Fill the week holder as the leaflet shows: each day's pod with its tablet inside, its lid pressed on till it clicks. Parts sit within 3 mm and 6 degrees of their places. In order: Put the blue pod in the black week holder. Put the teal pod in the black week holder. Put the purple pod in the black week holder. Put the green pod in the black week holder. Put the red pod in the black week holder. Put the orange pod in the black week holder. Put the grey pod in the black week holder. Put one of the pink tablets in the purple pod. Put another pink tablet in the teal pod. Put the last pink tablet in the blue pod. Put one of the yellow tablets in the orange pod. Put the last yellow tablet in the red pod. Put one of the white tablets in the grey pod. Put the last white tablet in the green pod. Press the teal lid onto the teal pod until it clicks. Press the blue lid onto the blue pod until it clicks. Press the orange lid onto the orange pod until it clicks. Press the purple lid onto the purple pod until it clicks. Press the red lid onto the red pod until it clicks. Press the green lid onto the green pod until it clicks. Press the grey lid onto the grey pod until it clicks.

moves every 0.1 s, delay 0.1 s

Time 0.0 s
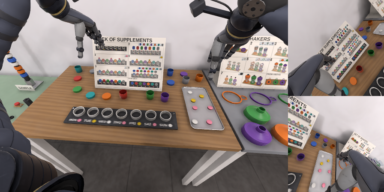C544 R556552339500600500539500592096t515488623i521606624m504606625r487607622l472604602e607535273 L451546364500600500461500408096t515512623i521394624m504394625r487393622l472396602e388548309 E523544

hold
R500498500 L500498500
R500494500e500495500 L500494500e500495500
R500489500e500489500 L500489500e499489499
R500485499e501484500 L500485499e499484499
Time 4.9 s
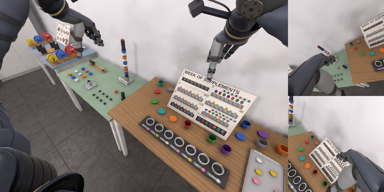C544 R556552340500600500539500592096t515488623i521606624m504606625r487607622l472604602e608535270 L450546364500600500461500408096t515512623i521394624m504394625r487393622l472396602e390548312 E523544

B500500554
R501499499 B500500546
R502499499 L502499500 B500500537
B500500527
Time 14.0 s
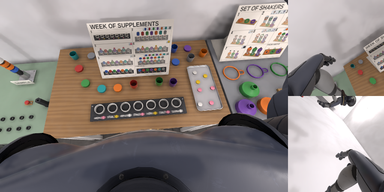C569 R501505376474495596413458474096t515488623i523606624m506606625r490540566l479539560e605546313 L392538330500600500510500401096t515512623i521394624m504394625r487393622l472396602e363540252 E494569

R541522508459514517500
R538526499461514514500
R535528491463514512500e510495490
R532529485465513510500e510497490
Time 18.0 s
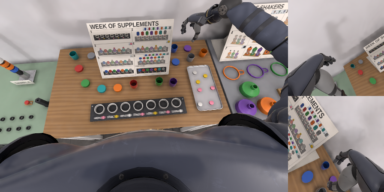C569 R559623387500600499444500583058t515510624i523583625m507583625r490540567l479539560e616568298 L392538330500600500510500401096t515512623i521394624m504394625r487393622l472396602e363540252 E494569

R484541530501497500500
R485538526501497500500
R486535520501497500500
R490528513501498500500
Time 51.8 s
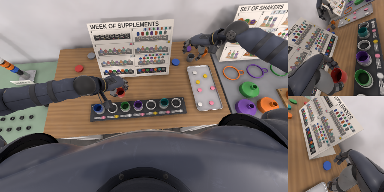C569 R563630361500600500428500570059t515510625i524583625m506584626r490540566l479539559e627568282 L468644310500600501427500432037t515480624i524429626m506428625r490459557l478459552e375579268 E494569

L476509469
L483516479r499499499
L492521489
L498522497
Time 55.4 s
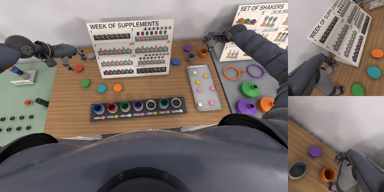C569 R599649392500600500494500600059t515510625i524583625m506584626r490540566l479539559e617578293 L415628344500600500443500418058t515490624i524417626m506417625r490460566l479461560e365559257 E494569

hold
hold
hold
R500513498t500505500i500495500m500494500
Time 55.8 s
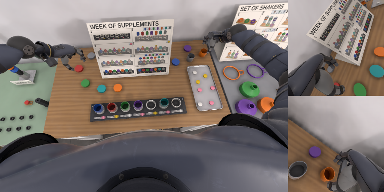C569 R599649392500600500494500600059t515510625i524583625m506584626r490540566l479539559e617578293 L414630346500600500444500417058t515490624i524417626m506417625r490460566l479461560e366560258 E494569

R499524498
R499523498i500495500m500494499
R500516499t500504500i500495500m500494499
R500508500t500504500i500495500m500494500
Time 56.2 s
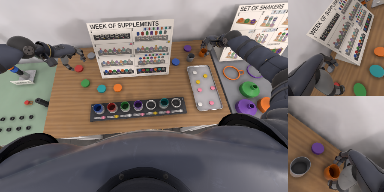C569 R599658391500600500494500600048t515514625i524578625m506577625r490540566l479539559e614581293 L414630346500600500444500417058t515490624i524417626m506417625r490460566l479461560e366560258 E494569

Rt500504500i500495500m500495500
Rt500504500i500495500m500495500
Rt500500499i500495500m501500500
Ri500497500
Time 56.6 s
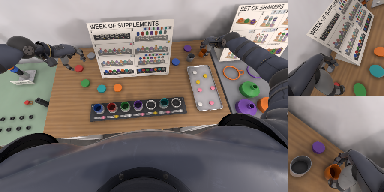C569 R599659391500600500494500600040t515517625i524572626m506572626r490540566l479539559e613582294 L414630346500600500444500417058t515490624i524417626m506417625r490460566l479461560e366560258 E494569

Rt500507499m500497499
Rt501514499i499496499m499494499r500500497l500500498
Rt501510499i499497499m499496499
R500498499t501511499i499495499m500495499r500500497l501500497
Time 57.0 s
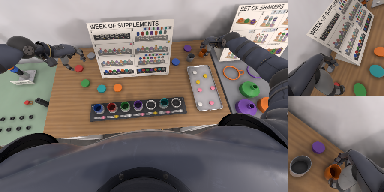C569 R599659391500600500494500600038t515519624i524571626m506572626r490540564l479539558e613582294 L414630346500600500444500417058t515490624i524417626m506417625r490460566l479461560e366560258 E494569

R499489498m500494498r500500497
R496480496l501501498
R488476488r500500497l500500498
R479477479
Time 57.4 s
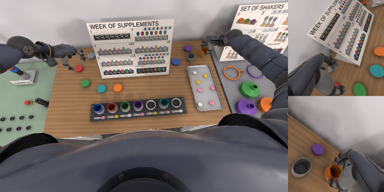C569 R597653390500600500494500600038t515518625i524571626m506571625r490540561l479540555e616580292 L414630346500600500444500417058t515490624i524417626m506417625r490460566l479461560e365560258 E494569

R471480471r500501497l500500498
R467484467t501513497i499494498l500501498e514489485
R466488465499500500500t501514497i499493498m500493498r500501498l500501498
R465490464t501515497
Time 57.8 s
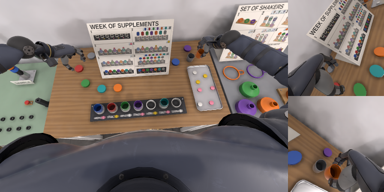C569 R585645377500600501494499600038t515519624i523571625m506571625r490541558l479540553e623576285 L414630346500600500444500417058t515490624i524417626m506417625r490460566l479461560e366560258 E494569

R464492464r499501499l500501499
R464492465l500501499
R464494464r500501499
R464495464
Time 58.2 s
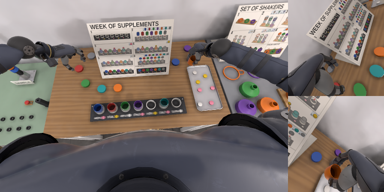C569 R569641361500600501495499600037t515519624i523571625m506571625r490542557l478541551e626575280 L414630346500600500444500417058t515490624i524417626m506417625r490460566l479461560e366560258 E494569

R464496464
R464497464
R464498464
R464499464e489516506
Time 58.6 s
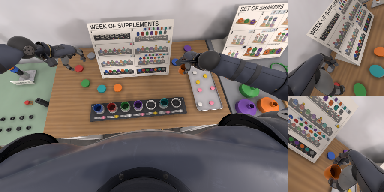C569 R553639345500600500495500600037t515519624i523571625m506571625r490542556l478541551e624579279 L414630346500600500444500417058t515490624i524417626m506417625r490460566l479461560e366560258 E494569

R464500464
R464500464
R464501464
R464502464
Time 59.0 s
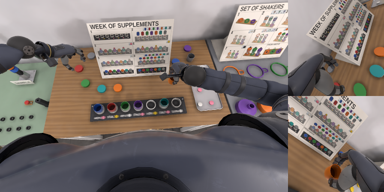C569 R537639328500600500494500600037t515519624i523571625m506571625r490542556l478541551e618588281 L414630346500600500444500417058t515490624i524417626m506417625r490460566l479461560e366560258 E494569

R464503464t500512498i500494499m500494498r499501500
R464504464t499510498i500495499m500495498e466531503
R464507464e464530501
R466510465t500510499e463529497
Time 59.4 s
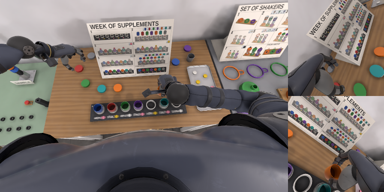C569 R521641312500600500494500600038t514518624i524571625m506571625r490543556l478541551e605602282 L414630346500600500444500417058t515490624i524417626m506417625r490460566l479461560e366560258 E494569

R473515472t501510499e471523493 L500500500
R481520481e481515492
R490523490e493507492
R497523497e501503493
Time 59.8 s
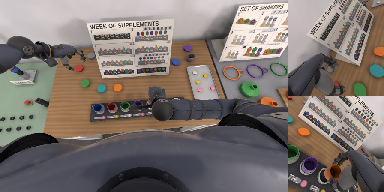C569 R510648301500600500494500600038t514518624i524571625m506571625r490543556l478541551e592612280 L414630346500600500444500417058t515490624i524417626m506417625r490460566l479461560e366560258 E494569

R501519500e503501495
R501514500e503500497
R500509500
R500506500
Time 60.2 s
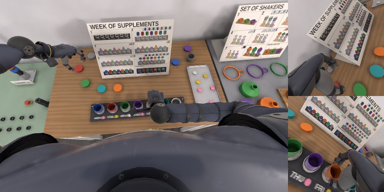C569 R510656301500600500494500600038t514518624i524571625m506571625r490543556l478541551e592613278 L414630346500600500444500417058t515490624i524417626m506417625r490460566l479461560e366560258 E494569

Rt502511499m500495499
hold
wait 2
Rt501505499i500498499m500497499
R500499500t499500500i499500500m499500500
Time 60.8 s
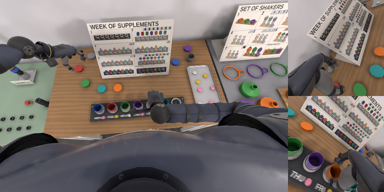C569 R510657301500600500494500600038t514518625i524571625m507571625r490543556l478541551e592613277 L414630346500600500444500417058t515490624i524417626m506417625r490460566l479461560e366560258 E494569

R500498500t500499500i500501500m500502500
R500498500t500498500i500503500m500503500
R500496500t500497500i500504500m501504500
R500493500t500493500i500509500m500508500r500499502l500499501
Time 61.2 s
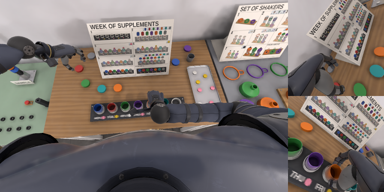C569 R510656301500600500494500600042t514516625i524573625m506573625r490543556l478541551e592613277 L414630346500600500444500417058t515490624i524417626m506417625r490460566l479461560e366560258 E494569

R500485501t501494500i500509500m500508500r500498504l501497503
R503478503500499500500r500499503l501498505
R512477513500498500500t501499500m500503500r500499506
R521480525500498500500l500500503e523479513
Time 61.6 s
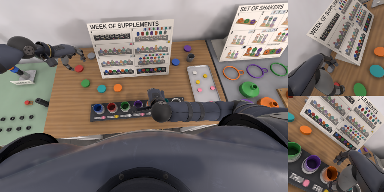C569 R510650302500600500494500600057t515510625i524582625m507582625r490541560l479539554e593613279 L414630346500600500444500417058t515490624i524417626m506417625r490460566l479461560e366560258 E494569

R529484535500498500500r500499505e531472513
R533489540500498500500r500500502l500500502e535468508
R534492541500498500500r500500502e535466504
R534493541500498500500l501500502
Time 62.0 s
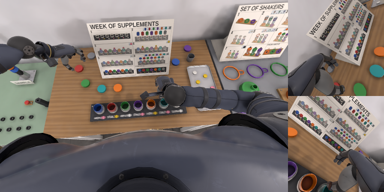C569 R522643316500600500490500600058t515510625i524583625m507583625r490540565l478539558e605601283 L414630346500600500444500417058t515490624i524417626m506417625r490460566l479461560e366560258 E494569

R535495541500498500500
R535496541500498500500
R535498541500498501500
R535499541500498501500
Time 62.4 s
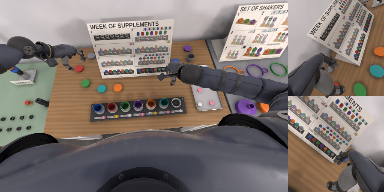C569 R537641334501600500487501599058t515510625i524583625m507583625r490540566l479539559e617587283 L414630346500600500444500417058t515490624i524417626m506417625r490460566l479461560e366560258 E494569

R535500542501498500500
R535500542501498500500
R534502541500498500500
R534503541500498500500
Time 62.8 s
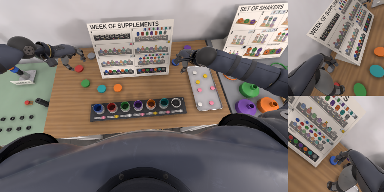C569 R553641353500600500484500599058t515510625i524583625m507583625r490540566l479539559e622579283 L414630346500600500444500417058t515490624i524417626m506417625r490460566l479461560e366560258 E494569

R534505541501497500500e500491508
R534507540
R531509536501498500500
R525511531500498500500
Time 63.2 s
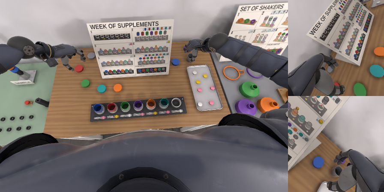C569 R568643371500600500480500598058t515510625i524583625m507583625r490540566l479539559e622576286 L414630346500600500444500417058t515490624i524417626m506417625r490460566l479461560e366560258 E494569

R518515521500498500500
R509515511
R504510503
R501503500
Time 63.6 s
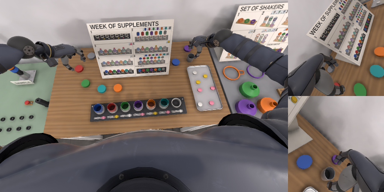C569 R576649381500600499477501597058t515510625i524583625m507583625r490540566l479539559e619577290 L414630346500600500444500417058t515490624i524417626m506417625r490460566l479461560e366560258 E494569

hold
hold
R500512500t500503499i500495500m500496500
R500524500t500504499m500495500
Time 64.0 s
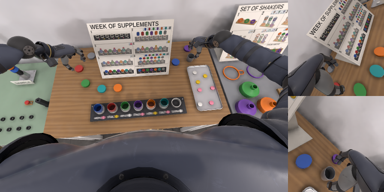C569 R576650382500600500477500597058t515510625i524583625m507583625r490540566l479539559e618578290 L414630346500600500444500417058t515490624i524417626m506417625r490460566l479461560e366560258 E494569

R500523500t500505500i500495500m500495500
R500516500t500505500i500495500m500495500
R500508500t500505500i500495500m500495500
Ri500496500m500495500
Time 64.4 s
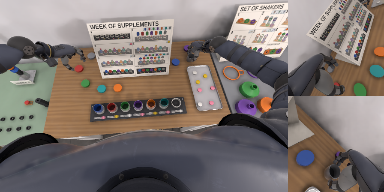C569 R577659382500600500477500597047t515515624i524576625m507577625r490540566l479539559e616582291 L414630346500600500444500417058t515490624i524417626m506417625r490460566l479461560e366560258 E494569

Rt499503500i500496500m500495500
Rt500499500i500496500m500495500
Rt500499500i500499500m499500500
Rt500506499m500499499r500500499
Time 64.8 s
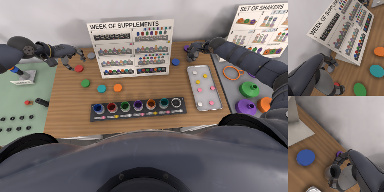C569 R576659382500600500477500597040t515517624i524572625m507572625r490540566l479539559e615582291 L414630346500600500444500417058t515490624i524417626m506417625r490460566l479461560e366560258 E494569

Rt501513499i499498500m500497499r500500497l500500498
Rt501515498i499494499m500493498l501500497
R500498500i499493499r500500497
R500489498500499500500t501513498i499491498m500490497r500500497l501501497
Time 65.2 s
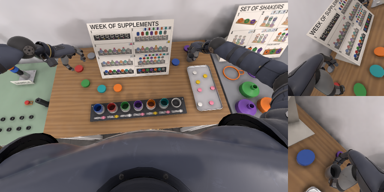C569 R576659382500600500477500597038t515520624i524572625m506573625r490540564l479539558e615582291 L414630346500600500444500417058t515490624i524417626m506417625r490460566l479461560e366560258 E494569

R498479495500497500500r500500497
R493476484500496500500r500500497l500500498
R489476472500495500500t501515497i499493499m499492498r500500497l500500498
R485480461500495500500
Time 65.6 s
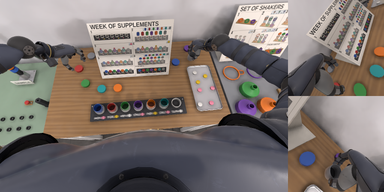C569 R575652378500600500474500597037t515519624i524571625m507571625r490540561l479540555e619578288 L414630346500600500444500417058t515490624i524417626m506417625r490460566l479461560e366560258 E494569

R482484455500495500500r500501497l500501498
R481488453500495500500
R481491453499495500500e514485482
R480493452499495500500r500501499l500501499
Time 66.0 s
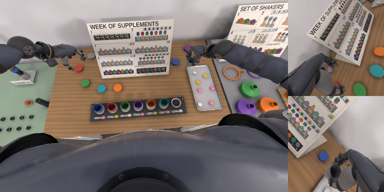C569 R568644360500600501467499594037t515519624i523571625m506571625r490541557l479540552e627573279 L414630346500600500444500417058t515490624i524417626m506417625r490460566l479461560e366560258 E494569

R480495452499495501500
R481497452499495501500
R481498452499495500500t500514498r500501499l500501500
R480499452500495500500
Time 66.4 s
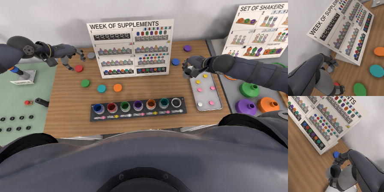C569 R559642338500600500460500591037t515519624i523571625m506571625r490542557l478541551e632567271 L414630346500600500444500417058t515490624i524417626m506417625r490460566l479461560e366560258 E494569

R481501452500495500500
R481504452499495500500
R481508454499495500500
R484513463500495500500
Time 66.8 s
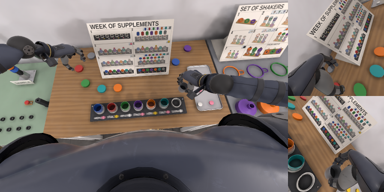C569 R551642317500600500453500588037t515519625i523571625m506571625r490542556l478542551e633567266 L414630346500600500444500417058t515490624i524417626m506417625r490460566l479461560e366560258 E494569

R489518473500495500500
R495522485499496500500
R499522496499497500500
R500519500
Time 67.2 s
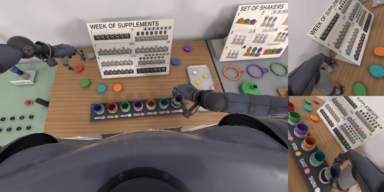C569 R546649304500600500447500585037t515519625i523571625m506571625r490542556l478542551e632573264 L414630346500600500444500417058t515490624i524417626m506417625r490460566l479461560e366560258 E494569

R500514500500499500500
R500509500
R500506501
hold
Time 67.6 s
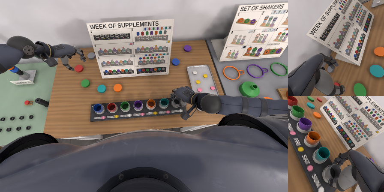C569 R545656304500600500445500584037t515518625i523570625m506571625r490542556l478542551e631576264 L414630346500600500444500417058t515490624i524417626m506417625r490460566l479461560e366560258 E494569

R500501500
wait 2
R500500500t500508499i500497499m500497499
R500499500t501500500i500499500m500499500
Rt500498500i500501500m500501500
R500498501t500497500i500503500m500503500
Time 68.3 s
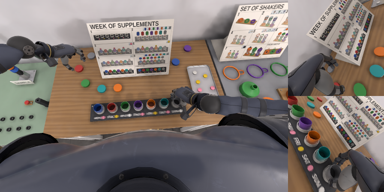C569 R545656304500600500445500584039t515517625i523571625m506571625r490542556l478542551e631576264 L414630346500600500444500417058t515490624i524417626m506417625r490460566l479461560e366560258 E494569

R500496500t500497500i500504500m500504500
R500494500t500494500i500509500m500509500r500499502l500499501
R500490500i500510500m500509500r500497503l501498505
R501485500i500507500r500499506l500499503
